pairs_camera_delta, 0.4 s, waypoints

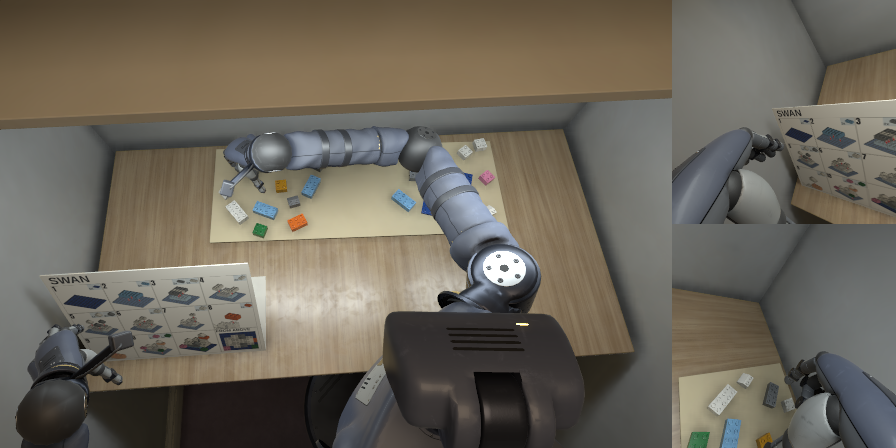R -207 -114 964, -2 37 93, -74 -63 24, 57, tips 15 -4 125, 15 94 126, 6 44 74, -10 40 66, -21 39 59. L -415 225 718, -2 37 93, 74 63 -24, 96, tips 15 12 123, 21 -106 124, 4 -106 125, -13 -107 122, -28 -104 102. Camera 1098, 2 -37 -93

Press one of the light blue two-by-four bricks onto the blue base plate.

R: position x=+8 y=+30 z=+95 rotation rx=+5.0 ry=+0.2 rz=-9.9 grip=-14 thumb thumb_x=+0 thumb_y=+12 thumb_z=+0 index index_x=+0 index_y=-13 index_z=+0 middle middle_x=+0 middle_y=+0 middle_z=-1 ring ring_x=+0 ring_y=+0 ring_z=-1 little little_x=+0 little_y=+1 little_z=-1 | L: position x=-1 y=+0 z=+0
